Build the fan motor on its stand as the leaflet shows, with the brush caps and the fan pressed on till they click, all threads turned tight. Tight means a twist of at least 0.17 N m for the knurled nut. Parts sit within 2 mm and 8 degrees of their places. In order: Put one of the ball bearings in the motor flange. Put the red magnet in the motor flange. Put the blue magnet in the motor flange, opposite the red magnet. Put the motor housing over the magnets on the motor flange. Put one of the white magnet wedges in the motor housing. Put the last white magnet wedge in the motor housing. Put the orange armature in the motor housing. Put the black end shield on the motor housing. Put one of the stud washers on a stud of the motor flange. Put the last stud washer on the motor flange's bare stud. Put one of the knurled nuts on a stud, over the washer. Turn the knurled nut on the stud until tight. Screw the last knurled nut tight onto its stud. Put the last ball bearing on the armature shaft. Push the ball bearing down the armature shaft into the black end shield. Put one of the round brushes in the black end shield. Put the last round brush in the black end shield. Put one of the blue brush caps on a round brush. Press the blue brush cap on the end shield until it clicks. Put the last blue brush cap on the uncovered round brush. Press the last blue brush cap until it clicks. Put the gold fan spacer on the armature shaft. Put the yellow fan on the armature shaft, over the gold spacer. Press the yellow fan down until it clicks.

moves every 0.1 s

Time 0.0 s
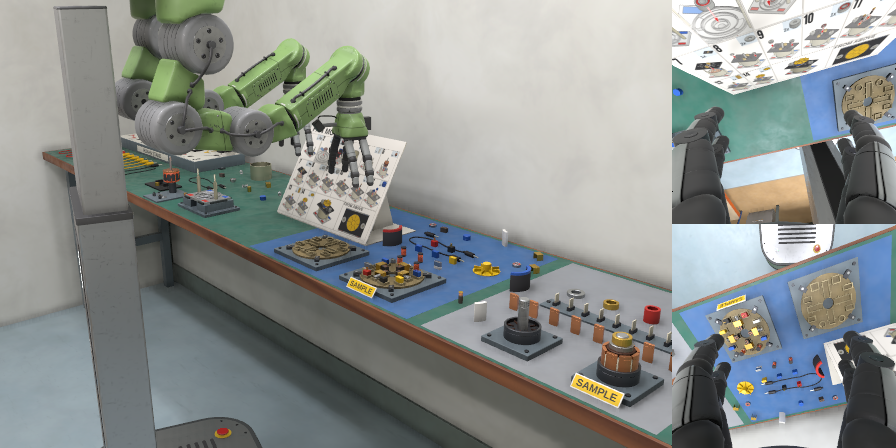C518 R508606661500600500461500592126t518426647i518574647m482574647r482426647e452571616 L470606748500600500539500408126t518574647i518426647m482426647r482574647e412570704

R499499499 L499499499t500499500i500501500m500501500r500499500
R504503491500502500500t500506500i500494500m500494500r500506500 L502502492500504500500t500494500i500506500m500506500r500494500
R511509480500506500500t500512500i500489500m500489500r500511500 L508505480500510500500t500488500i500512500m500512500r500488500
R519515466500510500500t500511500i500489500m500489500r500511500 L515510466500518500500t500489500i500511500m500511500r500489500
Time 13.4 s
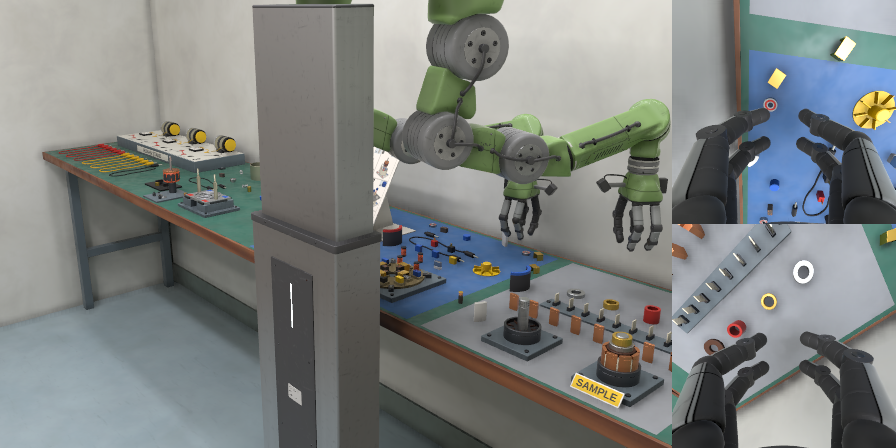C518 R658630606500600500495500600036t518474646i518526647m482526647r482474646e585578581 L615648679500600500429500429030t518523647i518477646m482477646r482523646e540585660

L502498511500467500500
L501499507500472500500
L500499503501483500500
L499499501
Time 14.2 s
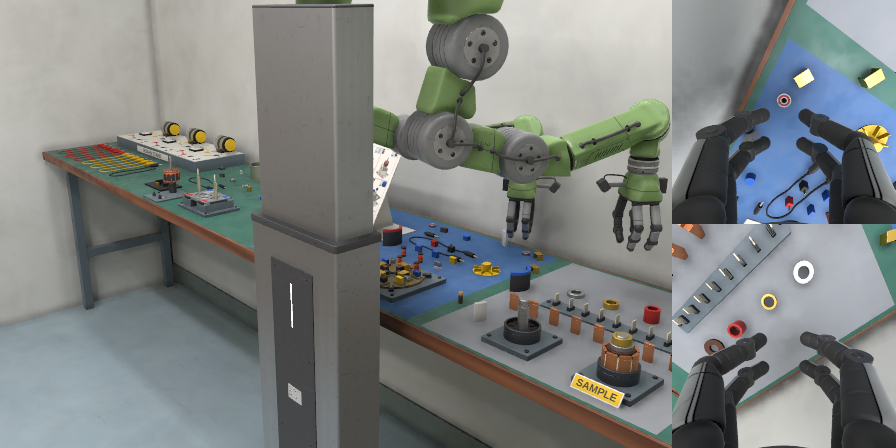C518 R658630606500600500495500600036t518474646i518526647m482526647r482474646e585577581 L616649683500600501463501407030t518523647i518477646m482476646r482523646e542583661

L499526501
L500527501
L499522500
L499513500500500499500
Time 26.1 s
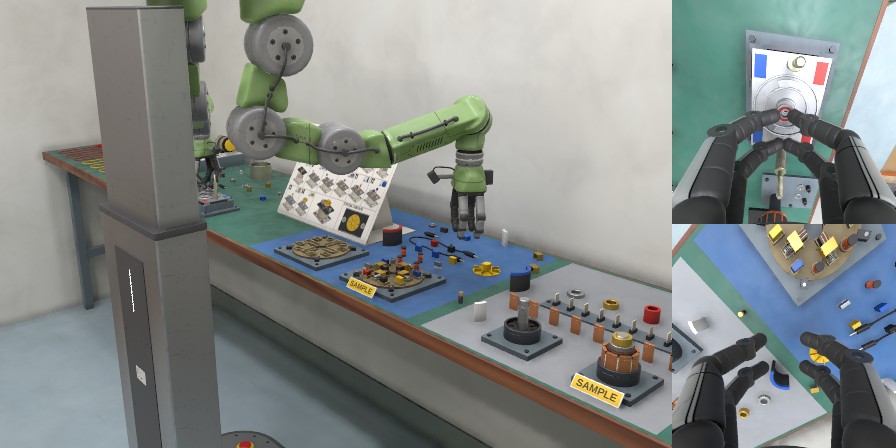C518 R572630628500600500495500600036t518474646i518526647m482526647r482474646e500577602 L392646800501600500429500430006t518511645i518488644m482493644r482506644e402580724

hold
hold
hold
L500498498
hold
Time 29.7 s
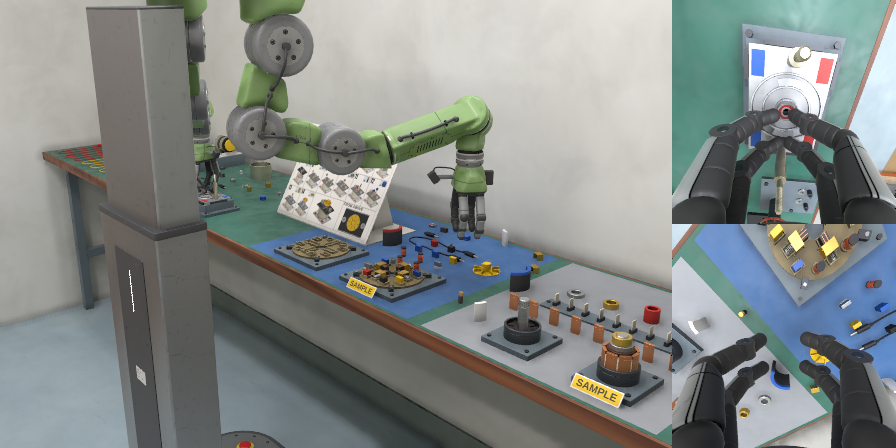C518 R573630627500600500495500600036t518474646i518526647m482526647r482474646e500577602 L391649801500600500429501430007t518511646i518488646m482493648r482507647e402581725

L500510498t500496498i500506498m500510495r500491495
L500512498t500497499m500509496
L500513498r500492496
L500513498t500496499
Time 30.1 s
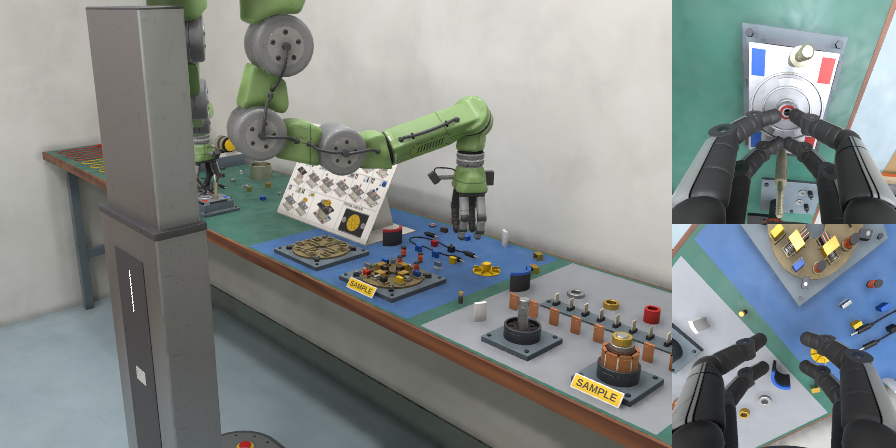C518 R573630627500600500495500600036t518474646i518526647m482526647r482474646e501577602 L391650801501600500429501430007t519512646i518489644m482494647r482506646e402580725

L499513497m500508496
hold
hold
L500502497t500497499i500503500m500505497r500494497
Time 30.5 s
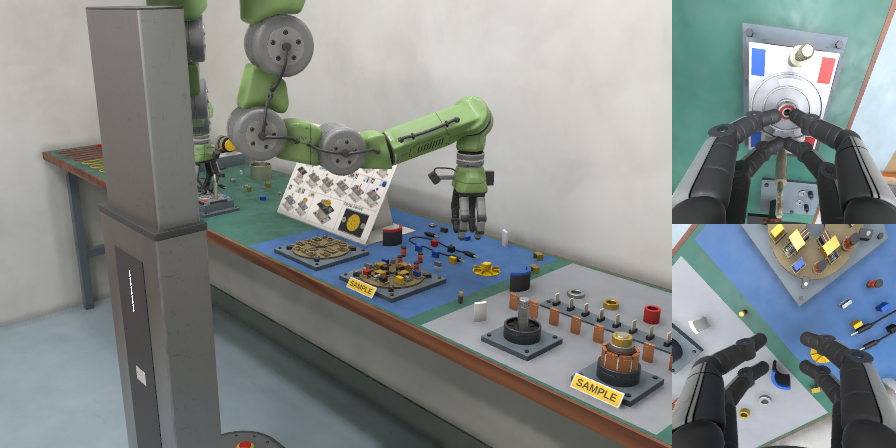C518 R573630627500600500495500600036t518474646i518526647m482526647r482474646e501577602 L391650801501600500429501430007t519512646i518489644m482494646r482506646e402580726

L500491497t500501500i500498501m500498499r500502499
L499483497t500506501i500493502m500489500r500511500
L499478496t500508501i500491502m500486501r500513501
L500484495r500511501
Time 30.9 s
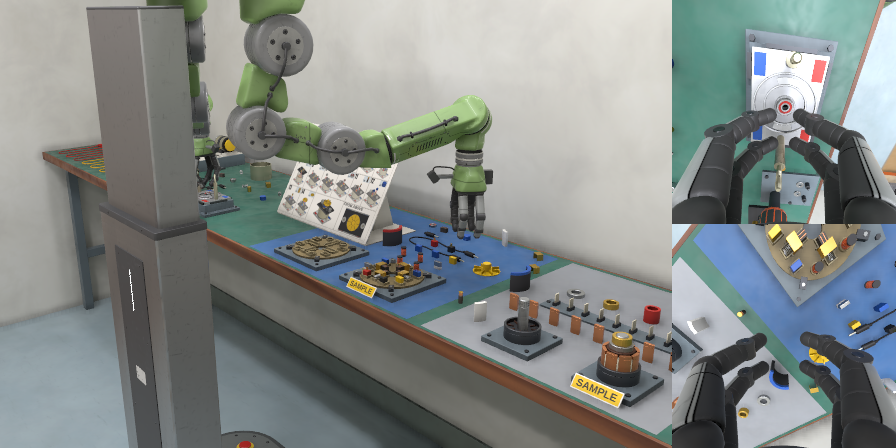C518 R572630628500600500495500600036t518474646i518526647m482526647r482474646e500577602 L391644800501600500429501430019t519518646i518483646m482484646r482516646e402580724

hold
Li500498500m500498500
hold
hold
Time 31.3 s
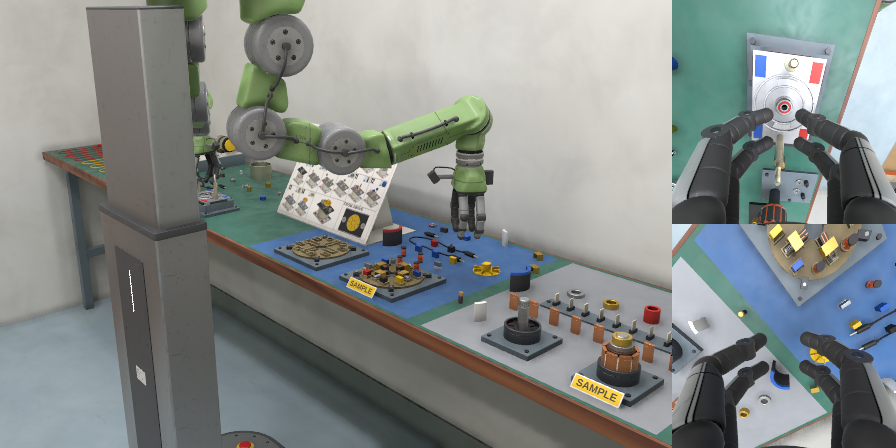C518 R573630628500600500495500600036t518474646i518526647m482526647r482474646e501577602 L391643800500600500429500430023t519520646i518480646m482480647r482520647e402580724

hold
hold
L499499499
hold
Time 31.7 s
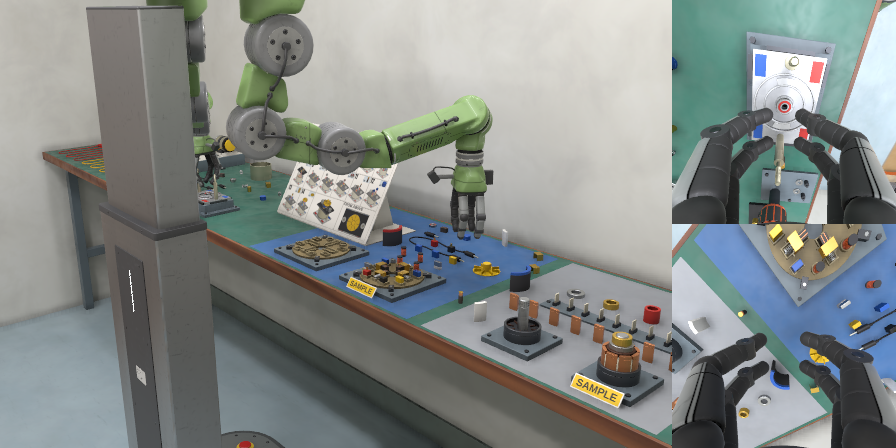C518 R572630628500600500495500600036t518474646i518526647m482526647r482474646e500577602 L391643800500600500429500430023t519520646i518480646m482480647r482520647e402580724

hold
L500499499
hold
L501500498t500496500i500505500m500505500r500495500
L501503498
L501506498t500496500m500505500r500495500
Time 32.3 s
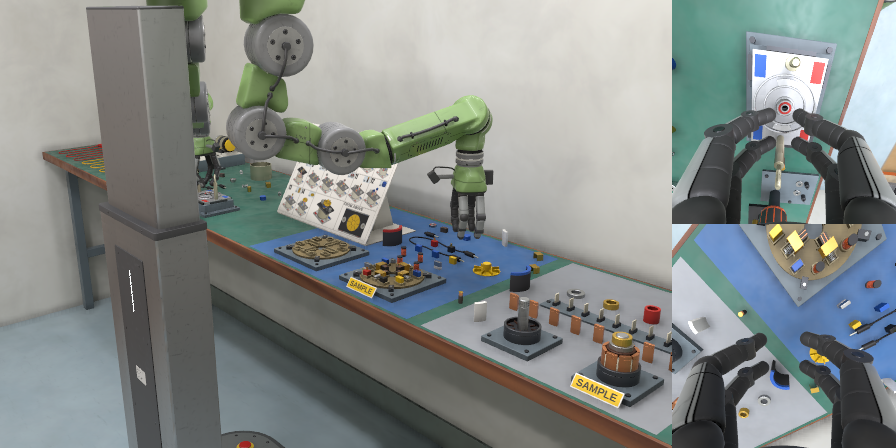C518 R572630628500600500495500600036t518474646i518526647m482526647r482474646e501577602 L391644800500600500429500430017t519517646i518483647m482483647r482517647e402580724

L502507498t500496500i500505500m500505500r500495500
L502506498t500496500i500505500m500505500r500495500
L501505498t500496500i500505500m500505500r500495500
L501503499t500496500i500505500m500506500r500495500
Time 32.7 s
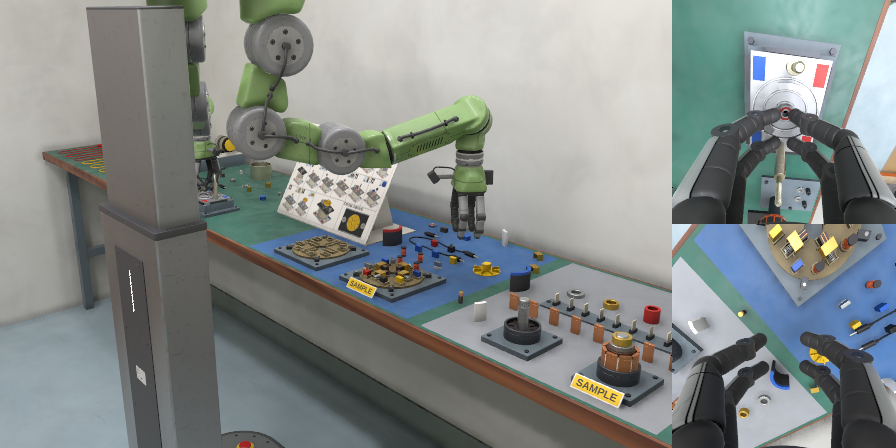C518 R572630628500600500495500600036t518474646i518526647m482526647r482474646e500577602 L392647800500600500429500430006t519511646i518489647m482490647r482511647e402581723

Lt500496500i500505500m500506500r500495500
L500500499t500496500i500505500m500506500r500495500
L499503498t500496500i500505500r500496500
L500505498t500499500i500502499m500503499r500498499
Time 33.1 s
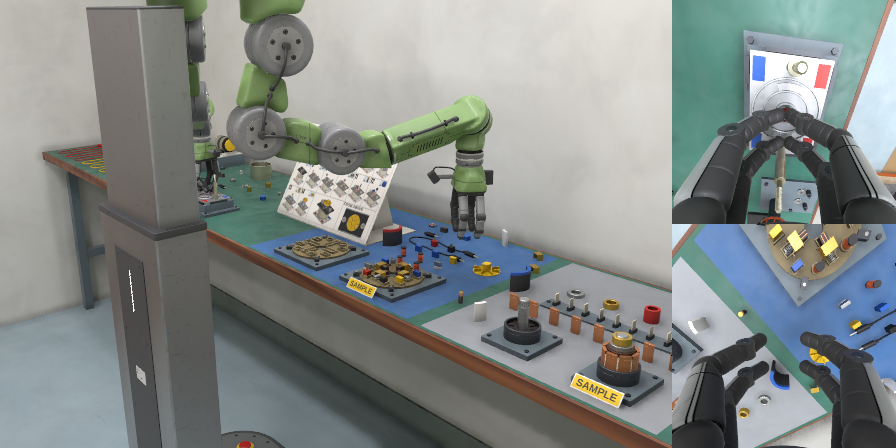C518 R573630628500600500495500600036t518474646i518526647m482526647r482474646e500577602 L392648800501600500429501430000t519507647i518494647m482494648r482507647e403581723

L500505499t500495498i500507497m500509496r500491496
L500508498t500497498i500505498m500507497r500493497
L499510498m500507497
L499512497
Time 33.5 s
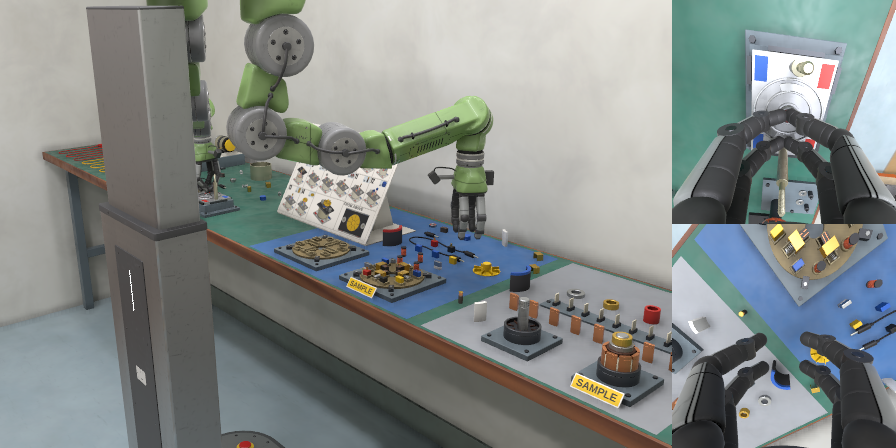C518 R573630627500600500495500600036t518474646i518526647m482526647r482474646e501577602 L393649800501600501429501430000t519508646i518496645m482495647r482507647e402581724

L498514497t500494498i500507498m500510495r500490496
L498516497
L498518497i500507498m500511495
L499517498t500494498i500510496m500512494r500488494
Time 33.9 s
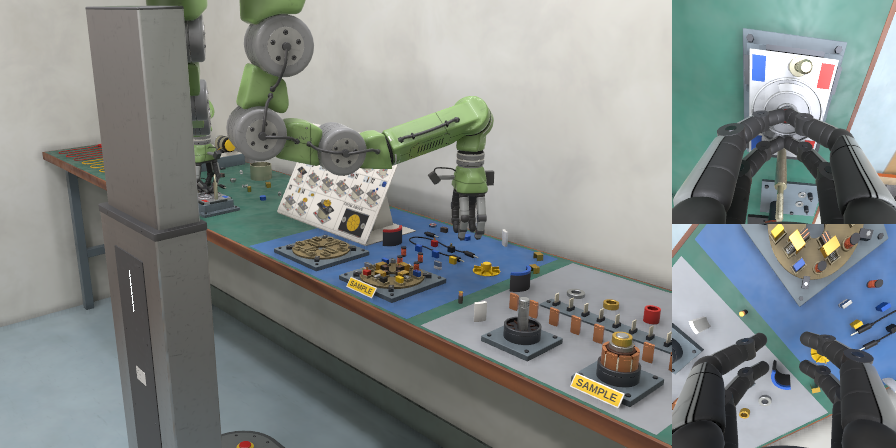C518 R573630627500600500495500600036t518474646i518526647m482526647r482474646e501577602 L392650800501600501429501430000t519506645i518495645m482495647r482506647e402581725

L499520497i500511496m500513494r500487494
Lt499493497i500512495m500514493r500486493
L499521497t499492497i500513494m500516492r500485492
Lt499491497i500515494m500517492r500484492
Lt500490496i500516493m500518491r500483491
Lt500489496i500517493m500519490r500481491
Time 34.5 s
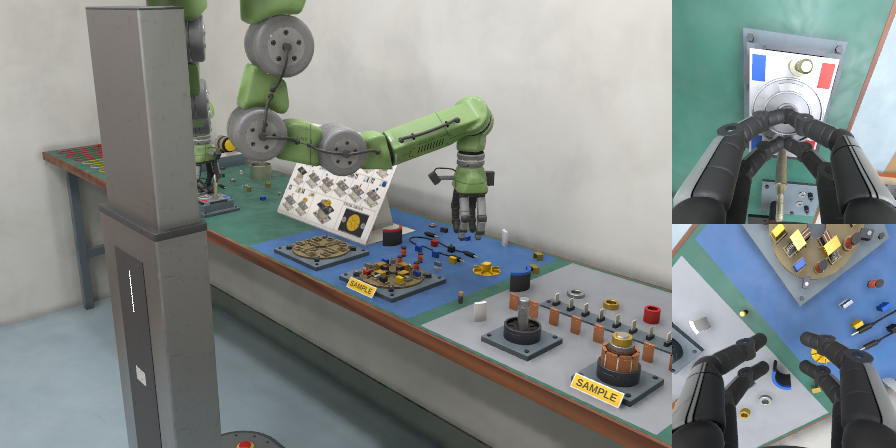C518 R573630627500600501495499600036t518474646i518526647m482526647r482474646e501577602 L392650800501600501429501430000t519506644i518495645m482495646r482506646e402580725

R501499505500496500500 L500515497i500518492m500520490r500480490
R507499509500490500500 L500504497t499488495m500520489
R511499512499483500500 L500487497
R513500511500477500500 L500465498
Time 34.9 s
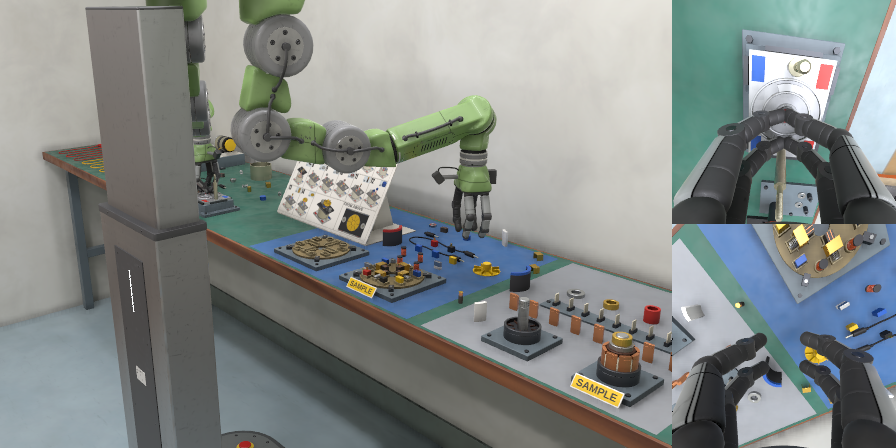C518 R575630630499600500481500598036t518474646i518526647m482526647r482474646e504576603 L392649800501600499429500430000t518506645i518495646m482495647r482506646e402581724

R515500509500473499500 L505447495501500501500t500493496i500513493m500515492r500485492
R517501508501472499500 L514444485500500501500t500513502i500490501m500491500r500509500e508491491
R518501509501475500500 L528457475499500501500t500536502i500463502m500464501r500535501
R517502511501480500500 L540477467t500542501i500454502m500455501r500544501
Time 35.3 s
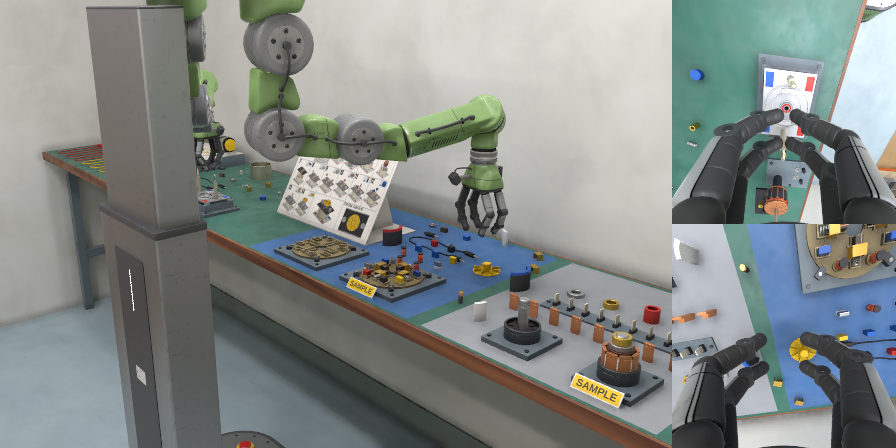C518 R582631635499600500446500584036t518474646i518526647m482526647r482474646e511573607 L398628795499600500429500430019t518521648i518485647m482485647r482516647e406578719

R512502509500486500500 L548493462499501500500i500464500
R505501504 L551498461m500481498
R501499500 L551500460
L550500459499501500500
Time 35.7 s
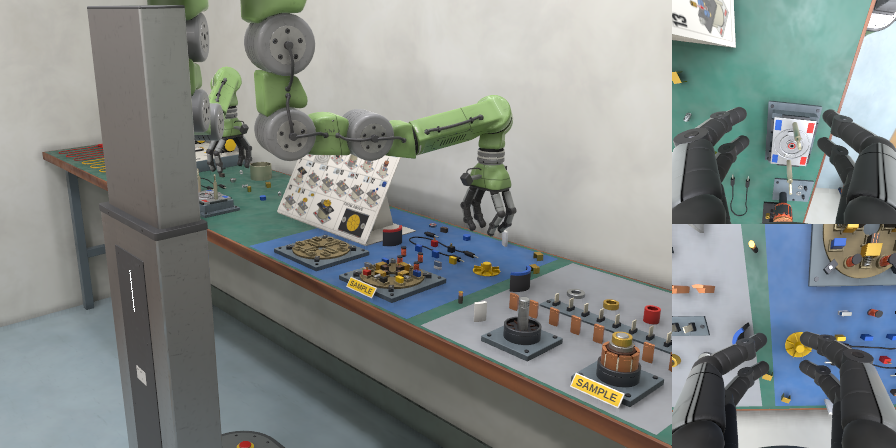C518 R586631637499600500435500576036t518474646i518526647m482526647r482474646e514572609 L416627782499600501428499430083t518550647i518451647m482450647r482549647e413581704

L550501458
L551501459499502499500
L551502460e509503476
L551502460e508503479
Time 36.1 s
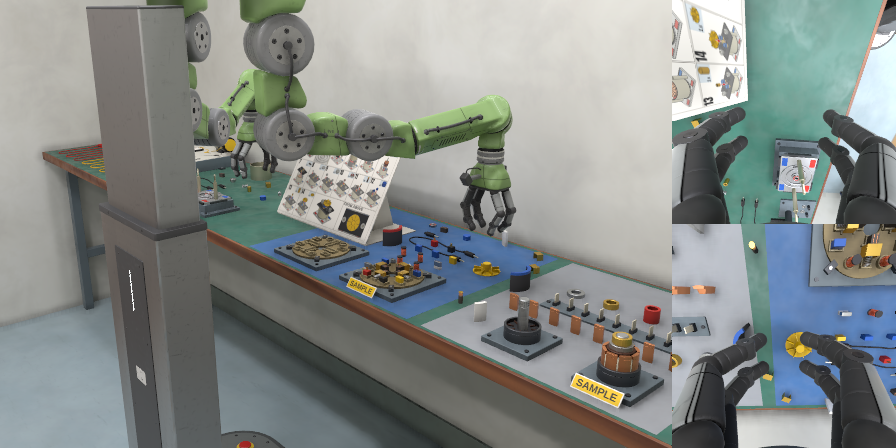C518 R586631637499600500436500577036t518474646i518526647m482526647r482474646e514572609 L437627766499600501427499432085t518551647i518449647m482449647r482550647e418582692

L551502460499501499500
L551502460499502499500
L550502459
L550502458499501499500
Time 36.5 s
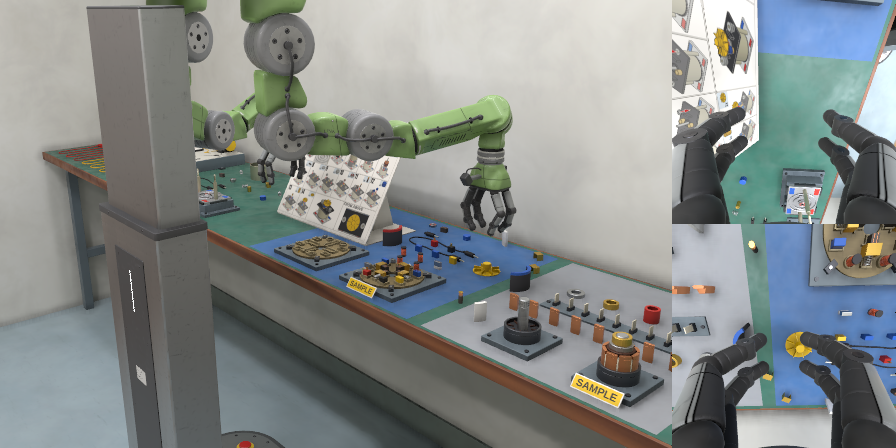C518 R586631637499600500436500577036t518474646i518526647m482526647r482474646e514572609 L461628748499600500426499433085t518551647i518449647m482449647r482550647e421582684

L548502457499501499500
L546501455
L544501453499502499500e510499492
L543501451e511500493
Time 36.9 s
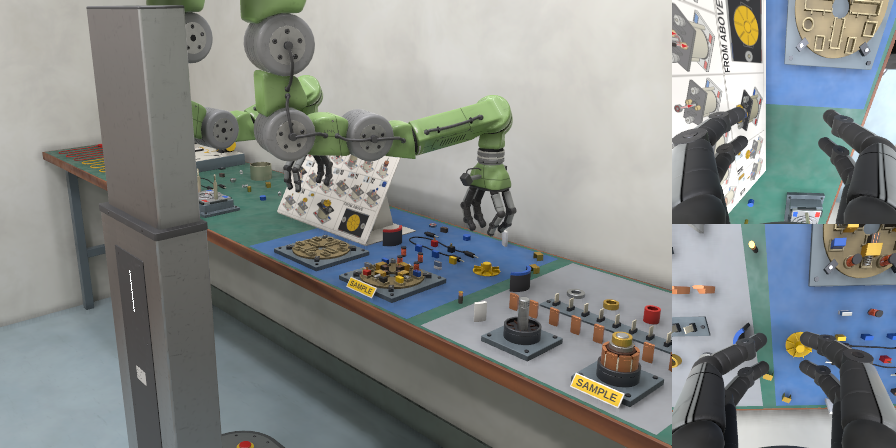C518 R586631637499600500436500577036t518474646i518526647m482526647r482474646e514572609 L481629729499600500425499434085t518551647i518449647m482449647r482550647e424580680

L541502450e513499494
L541501450499501499500e515497494
L540502450e518497495
L540501451e522497495
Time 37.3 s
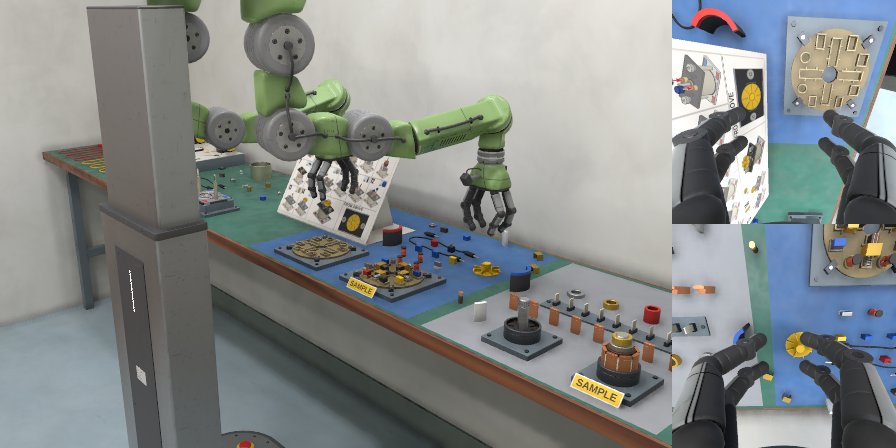C518 R586631637499600500436500577036t518474646i518526647m482526647r482474646e514572608 L497629712499600500424499435085t518551647i518449647m482449647r482550647e430579677

L535501457
L526501467499501499500
L515500479
R498499500 L506500491
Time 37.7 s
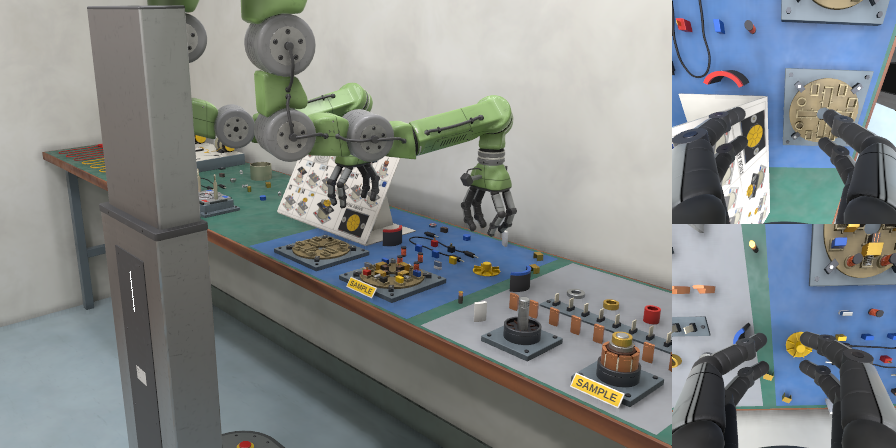C518 R586631637499600500436499577036t518474646i518526647m482526647r482474646e514572608 L511630695499600500423499436085t518551647i518449647m482449647r482550647e437578676

hold
L498500500500500500500
hold
hold
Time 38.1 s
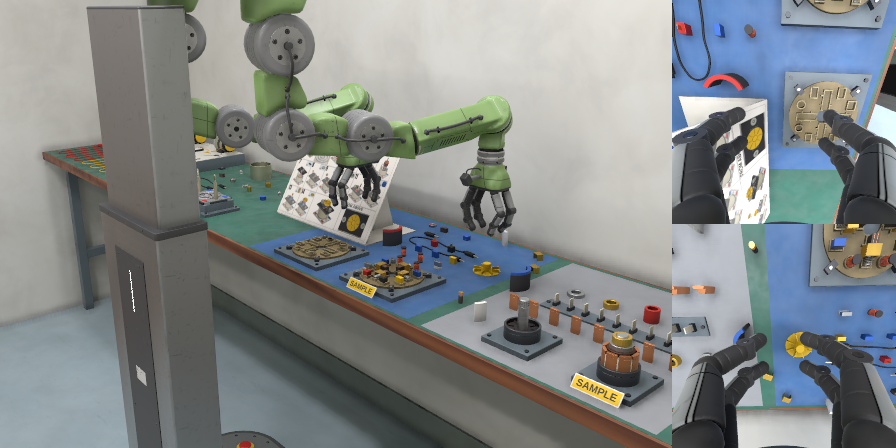C518 R586631637499600500436500577036t518474646i518526647m482526647r482474646e514572608 L511630695499600500423499436085t518551647i518449647m482449647r482550647e437578675

B502496500
B506485500
B513471500
B517460500
